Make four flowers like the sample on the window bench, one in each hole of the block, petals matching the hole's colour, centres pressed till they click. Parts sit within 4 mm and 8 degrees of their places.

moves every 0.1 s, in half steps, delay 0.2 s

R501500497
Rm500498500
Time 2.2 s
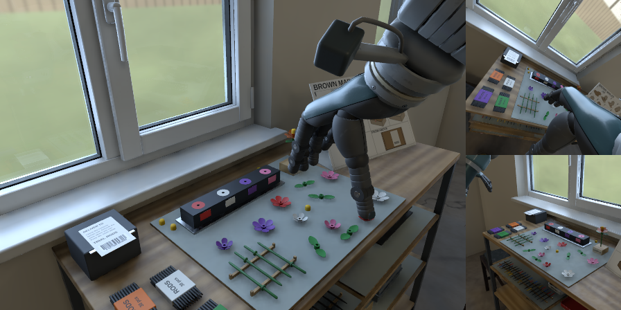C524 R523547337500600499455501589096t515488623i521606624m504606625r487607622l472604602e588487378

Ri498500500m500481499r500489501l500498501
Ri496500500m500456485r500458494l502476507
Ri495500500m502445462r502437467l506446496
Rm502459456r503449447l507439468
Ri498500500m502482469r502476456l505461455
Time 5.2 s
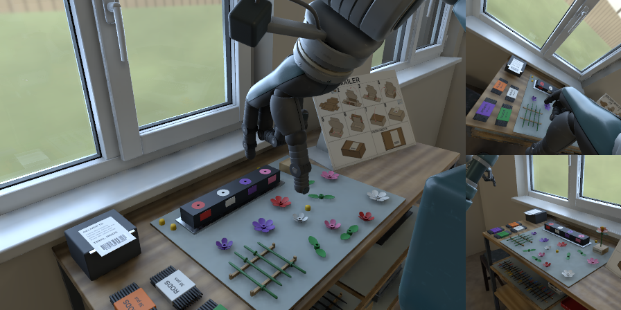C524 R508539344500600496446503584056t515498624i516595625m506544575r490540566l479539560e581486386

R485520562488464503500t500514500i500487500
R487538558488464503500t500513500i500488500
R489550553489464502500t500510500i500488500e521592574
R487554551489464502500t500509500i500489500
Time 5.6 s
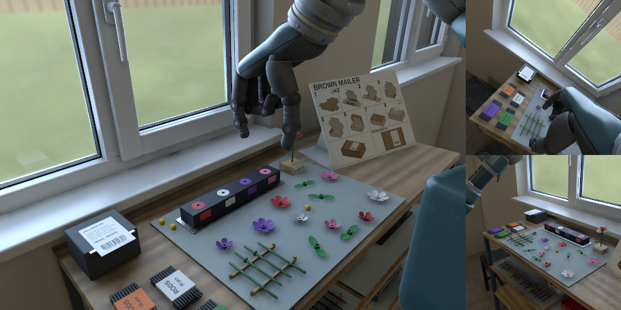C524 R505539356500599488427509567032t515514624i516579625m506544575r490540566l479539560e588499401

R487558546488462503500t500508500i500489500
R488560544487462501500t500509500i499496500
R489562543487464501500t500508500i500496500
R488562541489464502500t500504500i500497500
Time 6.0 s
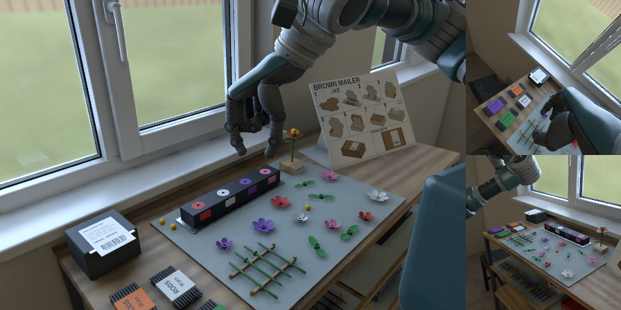C524 R503550367503598479411512544014t515525624i516565625m506543575r490540566l479539560e592518413

R489564538489464502500t500499500i500499500
R489564535488464503500t500509497i501490497m500500498r500500499l500500499
R489566535488464503500t500502500i500498500m500500499r500501500
R489566535488462503500t501507498i501493498r500500499
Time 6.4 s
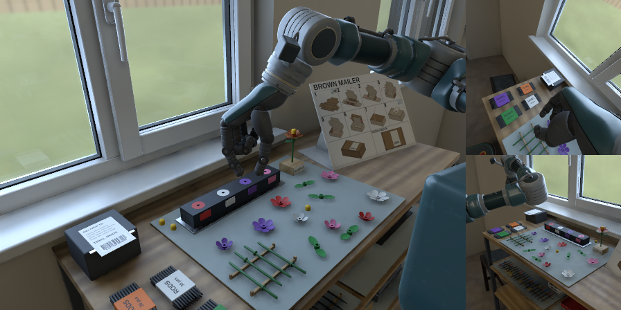C524 R501563375508596472403514519008t515530624i516563625m506543575r490540566l479539560e595536418

R489566535489462502500t501513495i502487495m500500497r500500497l500500498
R490566533489462502500t499498501i499503501m500500501r500500501l500500501e493560500
R491568530489462502500r500500501l500500501
R491570527488464503500t499493503
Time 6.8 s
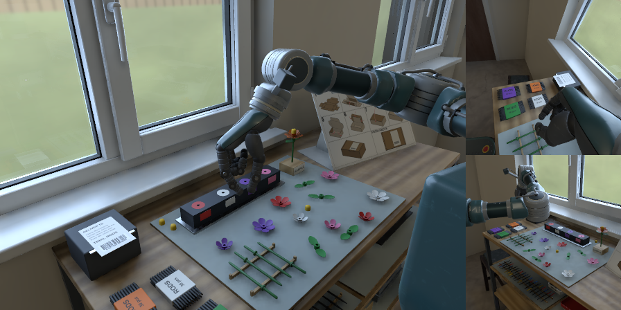C524 R500577383515593467401512491000t516540621i517552622m506543572r490540564l479539558e594550419

R490570525488464503500t500497501
R492570524488462503500
R492570522489462502500
R493572519489464502500e459538481
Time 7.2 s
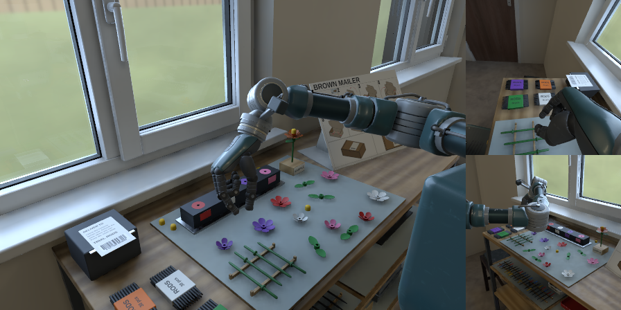C524 R498592389522590463407509465004t515533624i515561625m506544574r490540566l479539560e589562417

R494568516491466504500e458524482
R494562513491470504500e458518482
R495556508492476503500e459522481
R498550504494480502500
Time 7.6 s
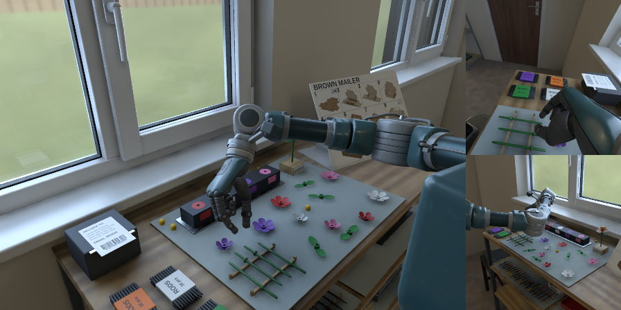C524 R497606393530588463418503442004t515533624i515561625m506544574r490540566l479539560e580569414

R498540501497486502500
R498528501498490501500
R499514498500494500500
hold
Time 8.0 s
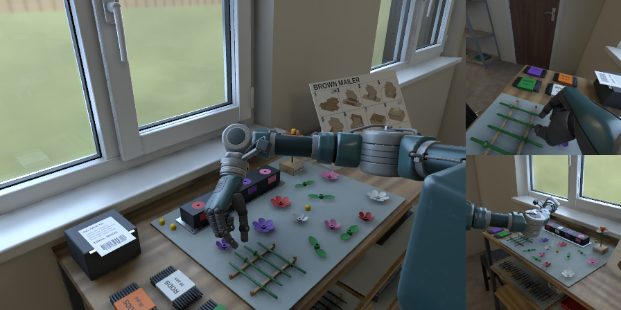C524 R497616395533587463426499432004t515533624i515561625m506544574r490540566l479539560e575573411

R501500497
hold
R499502498
R499510498
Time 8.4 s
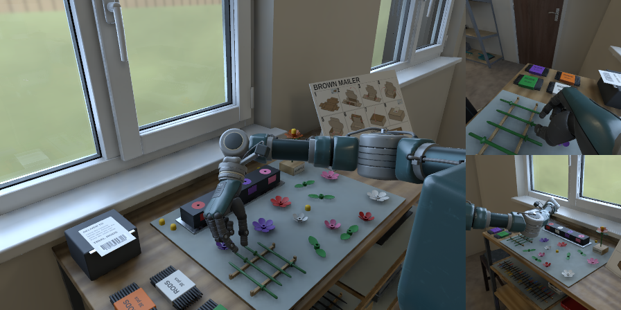C524 R497617395534587464428500431004t515533624i515561625m506544574r490540566l479539560e574573410

R499520498
R499526498
R499526498502502499500
R501516497
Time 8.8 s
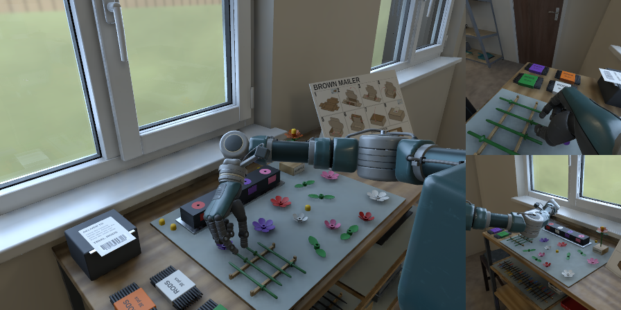C524 R497620395534587464428500431004t515533624i515561625m506544574r490540566l479539560e574575409

hold
hold
hold
hold
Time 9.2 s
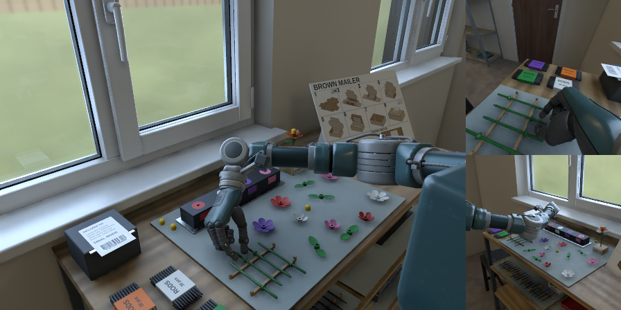C524 R497623395534587464427500432004t515533624i515561625m506544574r490540566l479539560e574576409

hold
R498498497
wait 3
R501500497
R501502497
hold
R501504497
hold
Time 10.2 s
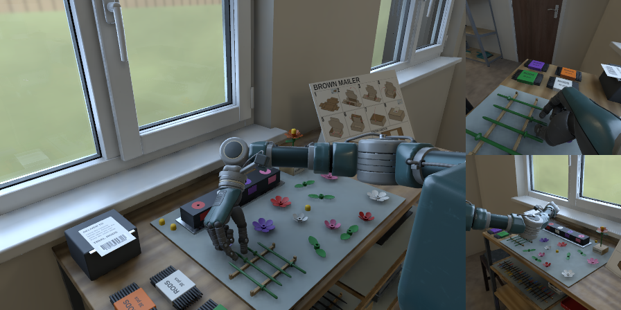C524 R497623395534587464427500432004t515533624i515561625m506544574r490540566l479539560e574576409

R501504497
hold
R499504498
hold
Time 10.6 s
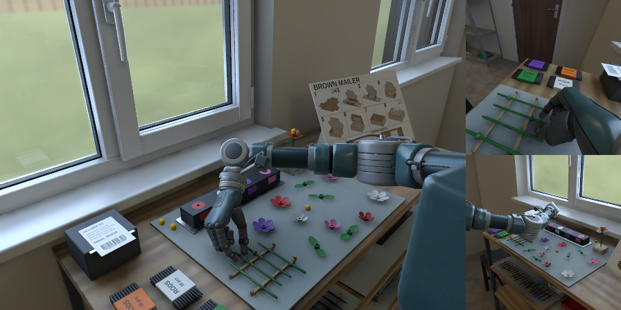C524 R497624395534587464427500432004t515533624i515561625m506544574r490540566l479539560e574576409

R500504496
R501500497
Rt500499500
hold
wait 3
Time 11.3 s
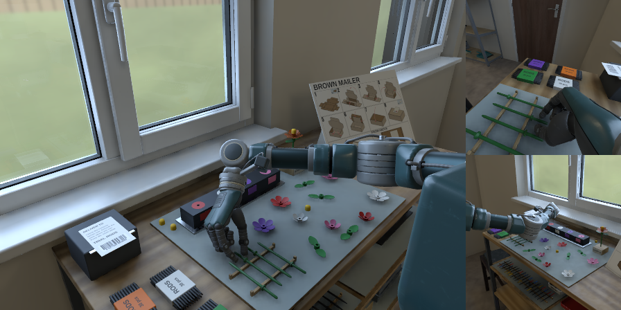C524 R497624395534587464427500432005t515532624i515561625m506544574r490540566l479539560e574576409

R500498496
R500498496498500501500t500502500i501497500
Rt500505500i501495500
hold
Rt500505500i500495500
Rt500504500i500495500
Rt500505500i501495500
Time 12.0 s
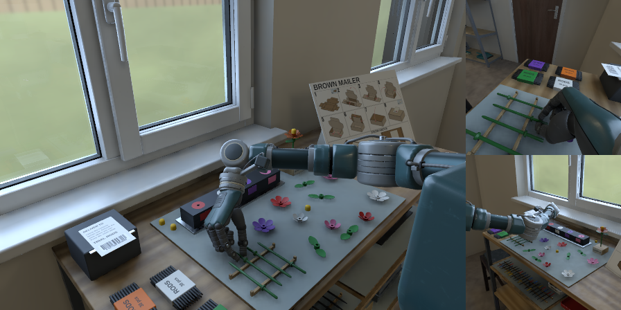C524 R497624395534587463427499431000t515537624i516556626m506543574r490540566l479539560e574576409

Rt500503499i501496499
Rt500507497i501492496m500500497r500500497l500500498
Rl501500497
Rt501512497i501491497m500500497r500500497
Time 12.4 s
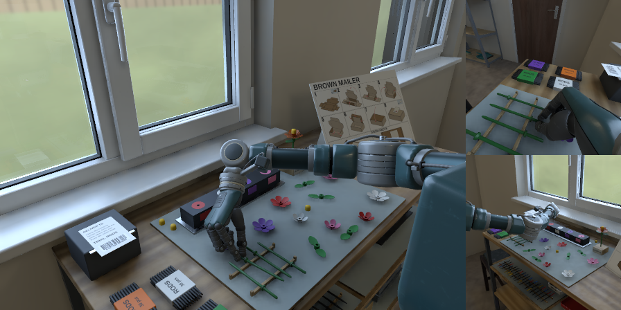C524 R497624395534587463427499432000t515537625i517553626m506543574r490540565l478539559e574576409

Rm500500497r500500497l501501497
Rt502510498m500500497r500500497
hold
R501496497m500500497r500501497l500500498
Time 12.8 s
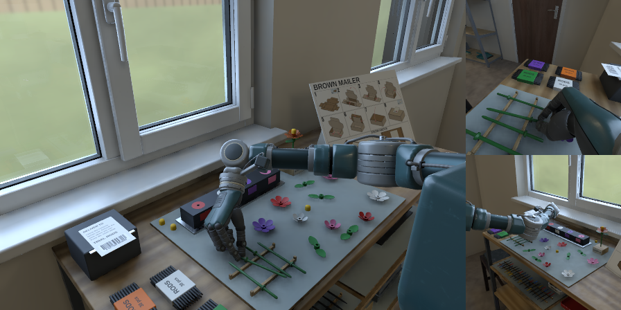C524 R497624395534587463427499432000t515540625i516554626m506544569r490540561l479540555e574576409

R501484497503500501500
R501466497504502502500m500500497l500501498
R501438502513504509500
R502418506524506515500m500501498r499501499
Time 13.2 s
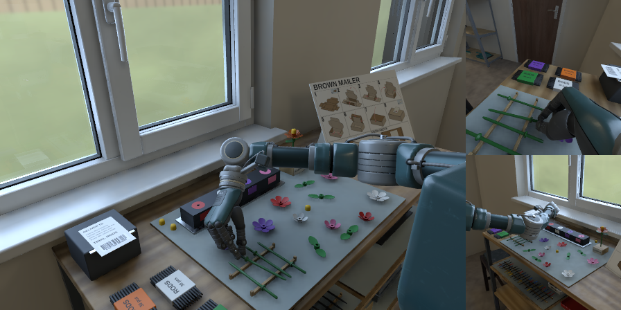C524 R497620395533587464427500432000t515539625i516554626m506544566r490541559l479540553e575575410

R501410509532508520500e546448530
R500418512532510520500e543446527
R499424517530510521500e540448522
R498428523531510523500
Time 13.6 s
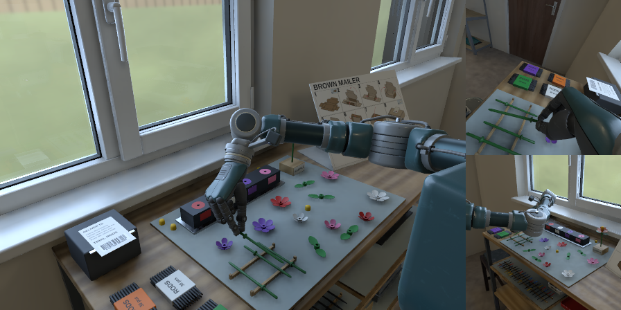C524 R496604398520596481423503436000t515539625i516554626m506545565r490542558l479541553e584565416

R496428527533510522500
R495432529533510522500
R494434532533510522500
R495438537533512522500
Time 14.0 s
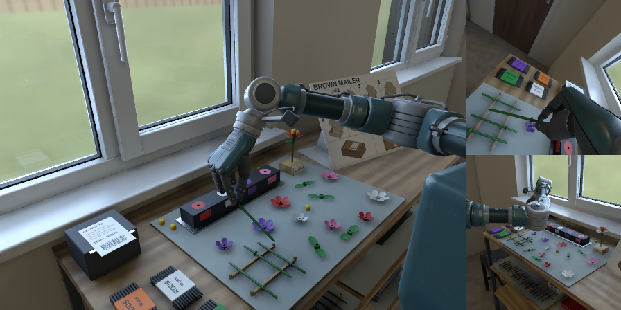C524 R495589404504600503418505443000t515539625i516554626m506545565r490542558l478541553e591556419

R494440539533510522500
R492442543531510523500
R493448548533510522500e528470503
R492452550533510522500
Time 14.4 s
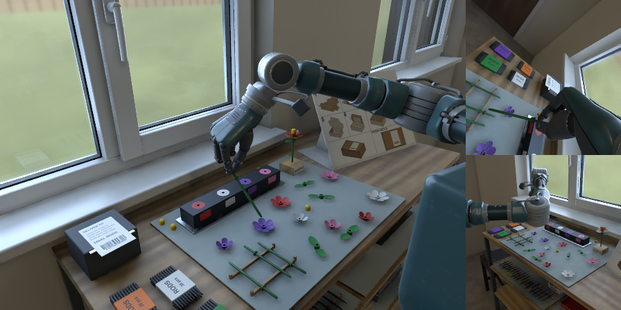C524 R494576414489596526413504450000t515539625i516554626m506545565r490542558l478541553e597549420

R490458554533510522500
R487466558533510522500
R488478562533510522500
R487492565533510522500
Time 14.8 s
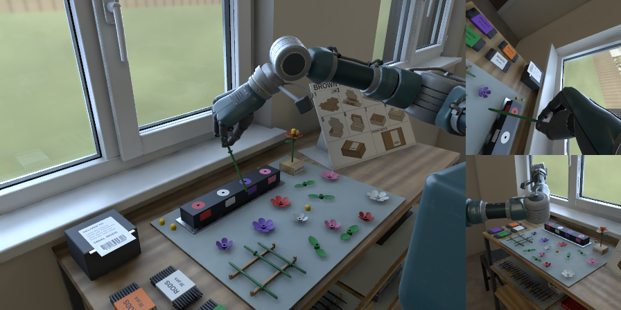C524 R491567427478585548410501457000t515539625i516554626m506545565r490542558l478541553e601545420

R487518561533510522500
R489538553531510523500
R492550536527510520500
R496552519525508517500
